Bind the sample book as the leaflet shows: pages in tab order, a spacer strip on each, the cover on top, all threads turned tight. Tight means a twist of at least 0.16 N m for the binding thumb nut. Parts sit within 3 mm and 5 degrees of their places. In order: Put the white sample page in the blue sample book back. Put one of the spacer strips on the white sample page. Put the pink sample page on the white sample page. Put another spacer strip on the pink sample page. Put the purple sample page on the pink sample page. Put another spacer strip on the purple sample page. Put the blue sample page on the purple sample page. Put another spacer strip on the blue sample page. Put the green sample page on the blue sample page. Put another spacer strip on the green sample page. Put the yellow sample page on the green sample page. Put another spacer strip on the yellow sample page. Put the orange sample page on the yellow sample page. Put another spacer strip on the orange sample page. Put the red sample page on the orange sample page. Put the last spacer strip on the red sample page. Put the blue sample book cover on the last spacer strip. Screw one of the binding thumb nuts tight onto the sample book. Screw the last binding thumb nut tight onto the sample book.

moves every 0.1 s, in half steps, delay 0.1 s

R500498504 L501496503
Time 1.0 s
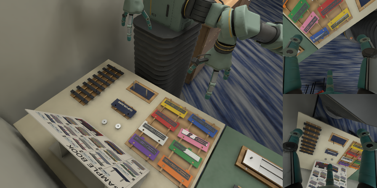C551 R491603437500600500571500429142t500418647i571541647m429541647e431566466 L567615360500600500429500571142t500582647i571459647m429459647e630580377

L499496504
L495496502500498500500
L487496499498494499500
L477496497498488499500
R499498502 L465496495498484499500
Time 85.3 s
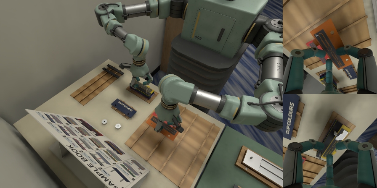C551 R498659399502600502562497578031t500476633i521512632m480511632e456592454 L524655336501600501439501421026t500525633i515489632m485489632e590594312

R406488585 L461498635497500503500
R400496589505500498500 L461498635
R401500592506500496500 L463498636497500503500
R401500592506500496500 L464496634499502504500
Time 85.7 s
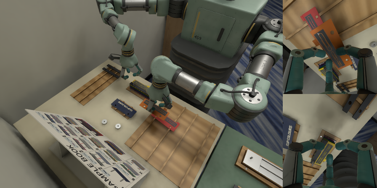C551 R483656412503600503562496578030t500477633i520512632m480511632e456587475 L517655359500600499439499421026t500525633i515489632m485489632e575596321

R402502590506500496500 L465496632496502505500
R403508588508500497500 L463498632e418512592
R412526581508500497500 L464502630496500505500e422512598
R424542571505500498500 L466506622e434516594
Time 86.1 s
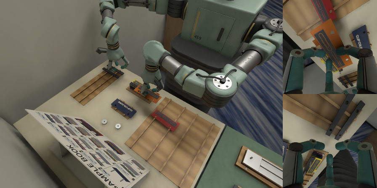C551 R465657428506600506562492578030t500477633i520512632m480511632e460586493 L510655383498600496438496422026t500525633i515489632m485489632e560597335

R448550548 L476514594499500504500e452518578
R474548528 L486520563
R493530508502500501500 L494516530499500502500
hold
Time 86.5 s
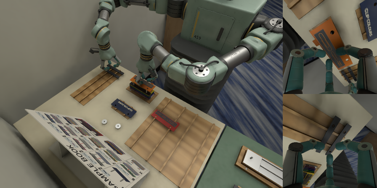C551 R454665437507599508562489578030t500477633i520512632m480511632e462588499 L504657401496600495438494422026t500525633i515489632m485489632e551600349

hold
hold
hold
R502512501 L501498503
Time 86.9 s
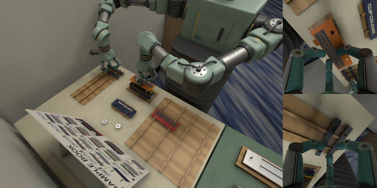C551 R454667437507599509562488578030t500477633i520512632m480511632e462588499 L504658402496600495438493422026t500525633i515489632m485489632e550601350

R501526498499498502500 L502500501499498502500
R500540496 L502502501
R500542496 L503502499
R501538498 L503504499
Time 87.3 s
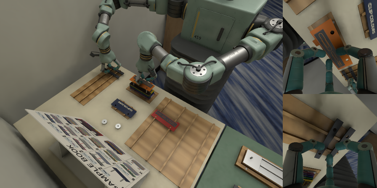C551 R453671437507599509561489578030t500477633i520512632m480511632e461590498 L504659402495600495439493421026t500525633i515489632m485489632e550601350

R503530499t500504500i497498500m504498500e495508485 L502504501
R504518501t500512500i490494500m510495500e496504488 L502506501
Rm510495501e498500495 L502506501
Rt500499499i498498501m502498501 L503508499
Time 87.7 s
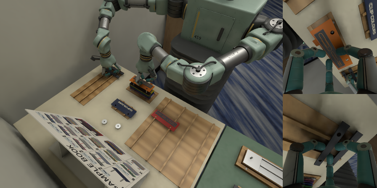C551 R453677437507599509561489578024t500480633i517511632m483511632e461591496 L504660402495600495439493421026t500525633i515489632m485489632e550602350

Rt500500496i500498497m500498497 L502508501
Rt500502496i499497496m500496496 L502508501
R502504501i500497498m500497498 L502506501
Rt500505499i499496499m502496499
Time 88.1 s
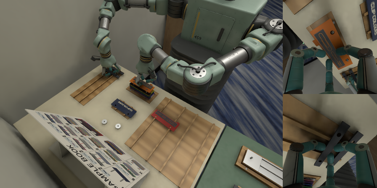C551 R453677437507599509561489578021t500480632i514511631m486510631e461591496 L504662402495600495439493421026t500525633i515489632m485489632e550603350

L503500499
hold
hold
L502506501
L502512501499500502500
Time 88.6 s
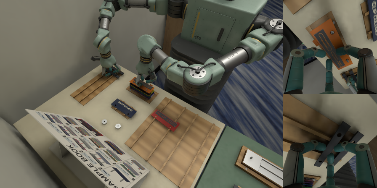C551 R453677437507599509561489578020t500481632i514511631m486510631e461591496 L504663402495600495439493421026t500525633i515489632m485489632e550604350

L504518500
R502498501 L503516499t500496498m501503499
R502488501 L503510499t500499499i499501499m500501499
R502472501 L502504501t500501500i501500500m499500500
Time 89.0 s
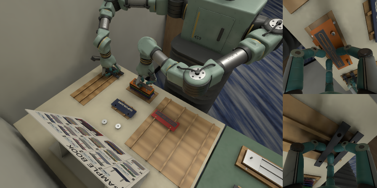C551 R453677437507599509561489578020t500481632i514511631m486510631e461591496 L504665402495600494439492421026t500525633i515489632m485489632e551606350

R504446500 Lt500502500i502499500m498499500
R510422496 L504494501t500504500i504498500m497498500
R523412485 L504478500503500499500t500506500i507496501m493496501
R534414473 L504460495506500496500t500504500i508496501m492496501
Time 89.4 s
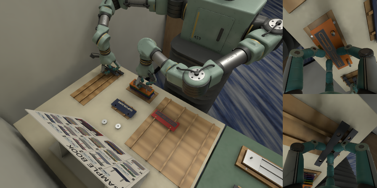C551 R453670437507599509561489578020t500480633i515510631m486510631e461589497 L504666402495600494439492421029t500527633i517488632m483488632e551606351

R551432458 L511448483509502493500i507497501m493497501
R563450445 L520448465510502491500t500500499i505499500m495499500
R575472437 L538460438508502490500t500499499
R581484431t500505497m500496499 L551474415507504494500
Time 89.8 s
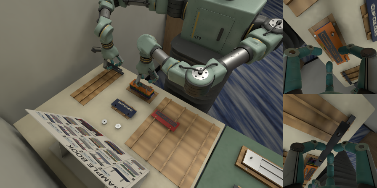C551 R461658431506599509561489578020t500480633i515510631m486510631e460586494 L505659400498600499438498421043t500531633i525485633m475485633e552602347

R586494429e479502418 L561486400504504495500
R586496429e482504411 L565496395504504495500
R586496429i498497498m503497498e485504403 L565500395504504495500
R586498429 L565502395503504497500
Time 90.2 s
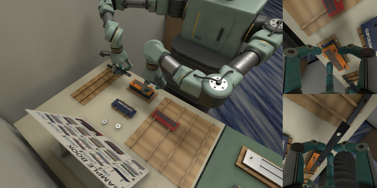C551 R475656418506599509561489578020t500480633i514510631m486509631e456586481 L514656384501600502437502423044t500530632i526485632m474485632e563600332

R586498429 L564504394503504497500
R584498430 L563506396503504497500
R580502435 L560520403501504496500
R572508443 L552532417501504496500
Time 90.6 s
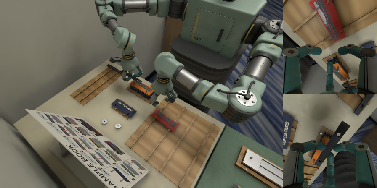C551 R489656406506599509561489578020t500480633i514510631m487510631e455587463 L525657365503600504435505424044t500530632i526485632m474485632e578600319

R553516459 L537540444
R534518475 L521538468
R515514489 L509526488
R508506497
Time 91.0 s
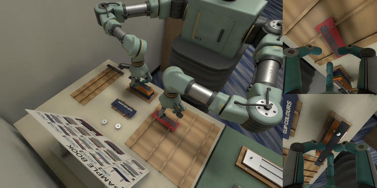C551 R499659398506599509561489578020t500480633i514510631m487510631e456591450 L533663354505600505434507426044t500530632i526485632m474485632e589602313

hold
hold
hold
R502500501494502504500 L503510499
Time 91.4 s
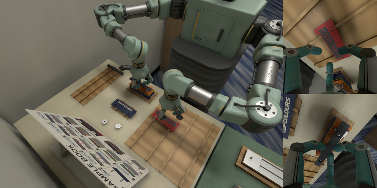C551 R500660397507599509561489578020t500480633i514510631m487510631e457592449 L533665353505600505434507425044t500530632i526485632m474485632e589603313

R502502501488502508500 L503524499
R502504501486502507500 L504538501502502501500
R504504501489502506500 L504542501
R504506501 L504540501
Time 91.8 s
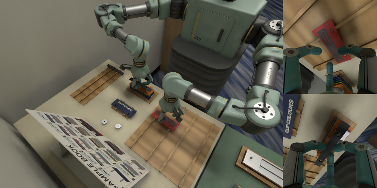C551 R500661397503600503562496578020t500480633i514510631m487510631e456592450 L533670353505600506433507426044t500530632i526485632m474485632e590605314

R502506501 L503532499t500495500i497502500m503502500e505530509
R502508501 L502520501t500487500i490506500m510506500
R502506501 Li490506500
R504508501 Lt500490500i490506500m510506500
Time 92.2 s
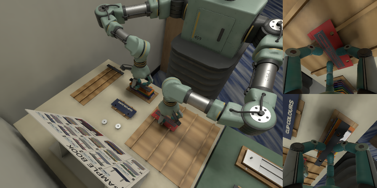C551 R500662397502600501563498578020t500480633i514510631m487510631e456593451 L533675353505600506433507426033t500523633i522487633m479487633e591610315

R502508501 Lt500504499i489508499m498501499
R503508499 L504502501500500500500t500501498i498504497m502504497
R503506499 Lt500498497i498505496m504505496
R503504499 Li499503496
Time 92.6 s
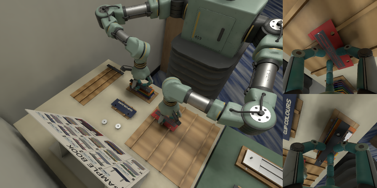C551 R500664397502600501563498578020t500480633i514510631m487510631e457594451 L533675353505600506433507426029t500525632i516489633m481488633e591610315

hold
R502498501
Lt500497499
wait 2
R502500501499500502500
R502502501497498503500
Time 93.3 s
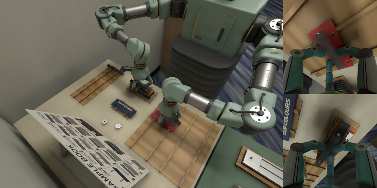C551 R500665397502600501563498578020t500480633i514510631m487510631e457595451 L533675353504600505433507426028t500525632i516488632m483488632e591610315

R502504501
R504504501495500502500t500504498i498498500m501497499 L504496501
Rt500501499i499499500m500499500 L504486501
Rt500499500i501500500m499500500 L502472501
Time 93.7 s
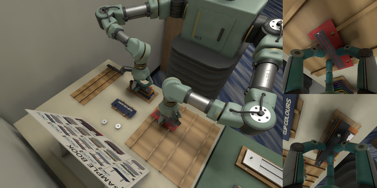C551 R500666397501600499562500578020t500480633i514510631m487510631e457595451 L533675353504600505433507426027t500525632i516488632m483488632e591610315

Rt500498500i502501499m498501500 L501448503
R502494501t500497500i503502500m497502500 L497430507
R502476501502500501500 L491420518499498502500
R499456504i502501500 L485422533497498501500
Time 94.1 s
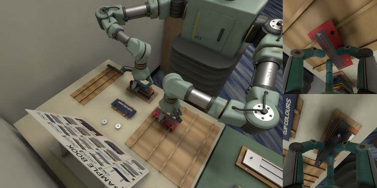C551 R500666397501600498563501578024t500477634i516511631m485511631e457596452 L533668353504600506433507426026t500525633i515489631m484489632e590606314

R486444520504500501500i502500501m498500501 L474434550497498503500
R468448543504500500500t500500499i502500501m498500501 L465448566497498503500
R446464571505500498500t500501499m497500501 L458468578497498503500
R430480590506500496500i502500501 L453482587494496504500
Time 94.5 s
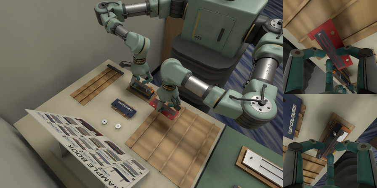C551 R497658399500600500563500578028t500476633i518512631m482512632e456590455 L528657361503600504434505425026t500525633i515489631m484489632e582599316

R421492602506500496500 L451492590494496504500
R417498605506500496500 L450496592493496506500
R417500605506500496500 L451498590495498507500
R417500605506500496500 L452498589495496507500
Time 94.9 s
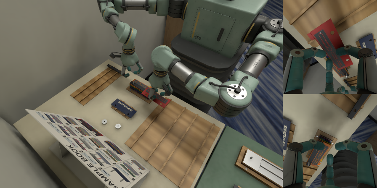C551 R484656416503600503562496578030t500477633i520511632m480512632e456587478 L519655376501600501436501423026t500525633i515489631m484489632e569598326

R419502606506500496500 L452498589496496505500
R420508604506500496500 L452500589494496504500
R428526594505500498500 L456504584494498504500e445510579
R438542581505500498500 L462510573496498505500t500495498e453512574
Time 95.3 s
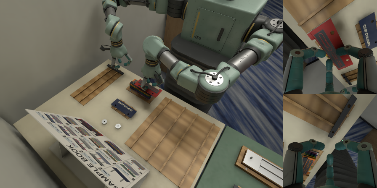C551 R469657434506600506562491578030t500477633i520511632m480512632e462586500 L510655391498600497437497422026t500525633i515489631m484489632e557598339

R459550555 L476516551496498505500e470516553
R478546528 L484518530
R494530509
R501514503 L500504504
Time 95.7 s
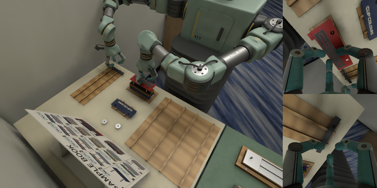C551 R460665445508599508562489578030t500477633i520511632m480512632e466587507 L504658401496600494438493422026t500525633i515489631m484489632e550600349

hold
L504498501
hold
hold
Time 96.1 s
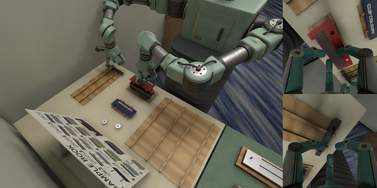C551 R460667446507599508562489578030t500477633i520511632m480512632e466588507 L504658402496600494438493422026t500525633i515489631m484489632e550601350

hold
R501510496500498500500 L503498499
R502524494 L503500499501500498500
R500538494502498501500
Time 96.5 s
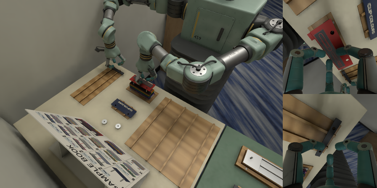C551 R460668445507599508562489578030t500477633i520511632m480512632e465588507 L504659402496600494438493422026t500525633i515489631m484489632e550601350

R501542496502498501500 L503502499
R501538498 L503504499
R502530501t500505500i497498500m503498500 L503506499
R504518501t500512500i490494500m510494500 L502506501
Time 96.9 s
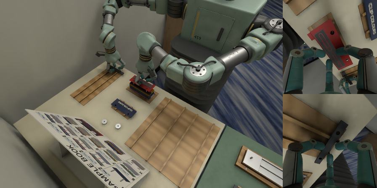C551 R459676445507599510561488578030t500477633i520511632m480512632e464590504 L504660402497600495438494422026t500525633i515489631m484489632e550601350

Ri490494500 L504506501
Rt500499499i501500500m499499500 L502506501
R501506503t500501496i500498496m500498497 L502508501
Ri499497495m500497497 L500508500
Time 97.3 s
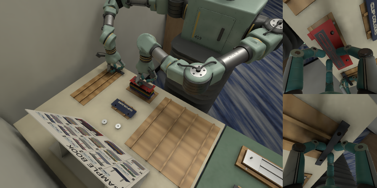C551 R460677444507599509561489579022t500480634i515511633m485511632e464591504 L504661402497600495438494422026t500525633i515489631m484489632e550602350

Rt500505497i497496497m502497499 L502508501
Rt500504499i498497499 Lt500495496i499503499m501503499
hold
hold
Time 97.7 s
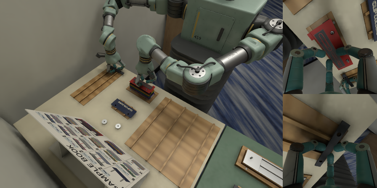C551 R459677445507599509561489579021t500481632i515510631m485511630e464591503 L504663402497600495438494422026t500525633i515489631m484489632e550603351

hold
L503504499503500499500
R504498501 L503512499505500498500t500496498i500503499
R504484501 Lt500499500i500501500m500501500
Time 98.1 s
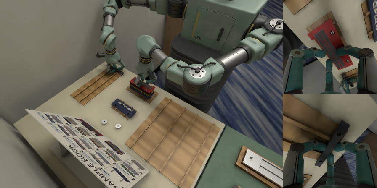C551 R459677445507599509561489579021t500481632i515510631m485511631e464591503 L504663402497600495438495422026t500525632i515489632m484489632e550603351

R504464501 Lt500501500i501500500m499500500
R508434497e502478507 Lt500502500i502499500m498499500
R513412488i499496499m502496499e500472504 L504494501t500504500i504498500m496498500
R526406472501500498500 L505478498503500499500t500506500i507496500m493496500
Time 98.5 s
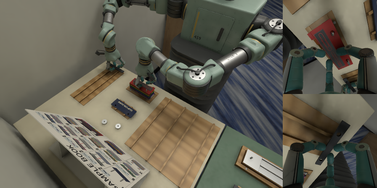C551 R460671444507599509561488578021t500480633i515510631m485511631e464589505 L504664402498600497438496421029t500526632i516488632m483488632e551605350

R539416455503500497500 L508460490t500503500i508497501m492497501
R556440436 L518448466505500498500
R569462420506500496500 L528450440503500497500
R577480410506500496500 L544462412503498497500i502500500
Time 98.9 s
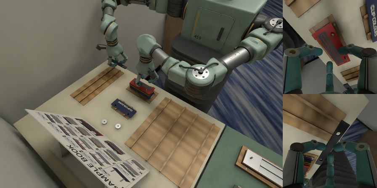C551 R467658436508599510561487578021t500480633i515510631m485510632e462585501 L505658399499600499438498421042t500530632i524485632m475485633e552602348

R581490405506500496500 L552474396
R583496406504500495500i499497499m501495498 L558484385i501500500e575494409
R583498406504500495500 L559488384
R583498406504500495500e486510372 L559490384
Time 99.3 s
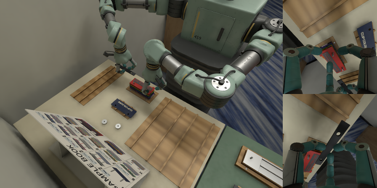C551 R480656420510598514560483578021t500480633i515510631m485510632e457586481 L514654381499600500439500421043t500530632i525485632m475485633e562598333

R581498405504500495500i497498498m503497498e495508367 L558490385
R579502411503500497500 L556490387
R572506417503500497500 L553490394
R555514438 L542492416
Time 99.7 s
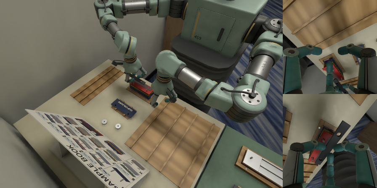C551 R494657404512598517560479577021t500480633i514510631m485510631e455588459 L523653361500600500439500421043t500530632i525485632m475485633e577597319

R535518460 L532494442
R517516483 L519496469
hold
hold
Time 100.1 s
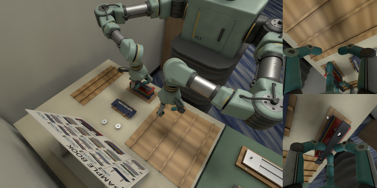C551 R500660397513597518560478577021t500480633i514510631m485510631e457591447 L529652350500600500439500421043t500530632i525485632m475485633e587595313

hold
hold
R503500499497502497500
R503500499494504493500
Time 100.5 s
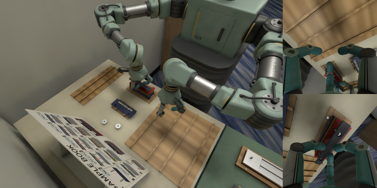C551 R500660397513598517560478577021t500480633i514510631m485510631e457591447 L529652350500600500439500421043t500530632i525485632m475485633e588595313

R502502501492504493500
R504502501493502495500
R504504501
R504506500
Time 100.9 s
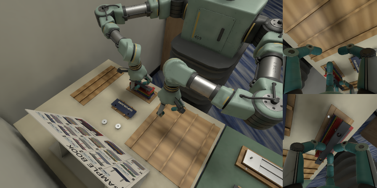C551 R500661397517598513560479577021t500480633i514510631m485510631e457593450 L529652350500600500439500421043t500530632i525485632m475485633e588595313

R503506499
R502508501
R502508501
R502508501
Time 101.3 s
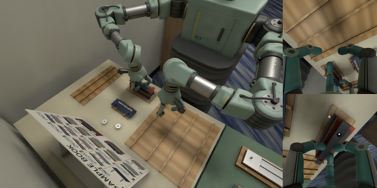C551 R500662397518598513560479577021t500480633i514510631m485510631e457594450 L529652350500600500439500421043t500530632i525485632m475485633e588595313

R502506501
R502506501
hold
hold
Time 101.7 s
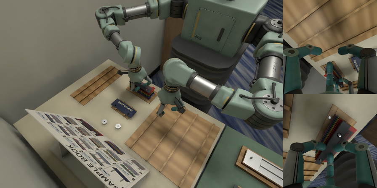C551 R500664397518598513560479577021t500480633i514510631m485510631e457595450 L529652350500600500439500421043t500530632i525485632m475485633e588595313

hold
Lt500500501m499500500
Lt500506506i506497506m494497506
Lt500519513i520489514m480489514
Lt500538515i531482515m469482515
Lt500543508i535480508m465480508
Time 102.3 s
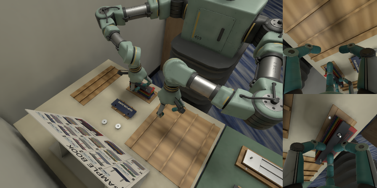C551 R500664397518598513560479577021t500480633i514510631m485510631e457595450 L529652350500600500439500421058t500537639i532482639m468482639e588595313

Li524486502m475486501
Lt500516498i516490498m484490498
hold
hold
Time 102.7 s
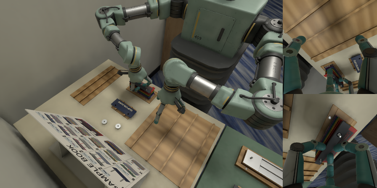C551 R500664397518598513560479577021t500480633i514510631m485510631e457595450 L529652350500600500439500421140t500579647i567462648m433461648e588595313

Li502499500
hold
R504500501498502499500
Ri498497499
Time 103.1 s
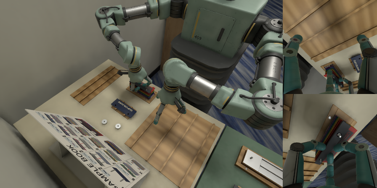C551 R500664397518598513560479577021t500480633i514510631m485510631e457595450 L529652350500600500439500421142t500582647i571459647m429459647e588595313

R504500501t500503498i500498500m500498499
Rt500499499i503500501m497500500
Rt500497500i505501501m495501501
Ri506502501m495501501
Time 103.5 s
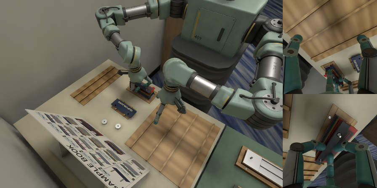C551 R500664397518598512561479577022t500480633i515510631m484510632e457596451 L529652350500600500439500421142t500582647i571459647m429459647e588595313

Rt500498500i506502502m496501501
Ri505501502m498501501
Ri505501502m500501500
R502498501499500502500 L500496500t500496500i496502500m503503500
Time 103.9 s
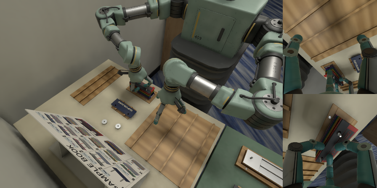C551 R500664397518598512561479576029t500477633i519511631m480511633e457596451 L529652350500600500439500421142t500582647i571459647m429459647e588595313

R504490501495500507500i504501502 L491496505t500488500i490506500m510506500
R504478501491500512500i504501503 L480496512m510506500
R503464503486500518500t500501500 L464498520t500491499i491505499m509505499
R500456506485500522500i499500500 L451498526t500494499i493505499m503502499
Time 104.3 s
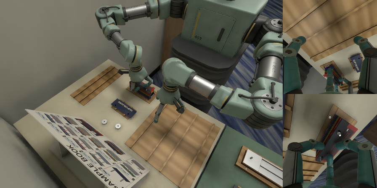C551 R500663397515598510562483577032t500476633i522512633m480512632e457595451 L527652351500600500439500421128t500572647i562464647m438464647e586595313

R486458518486500520500i497499499 L440500532t500495500i497502500m503502500
R468466532489500517500 L432500535t500500501i499501500
R443474553493500512500 L427502538500502500500t500501501i494503501m508505501
R424480567 L424502539t500501500i498501500m503502500
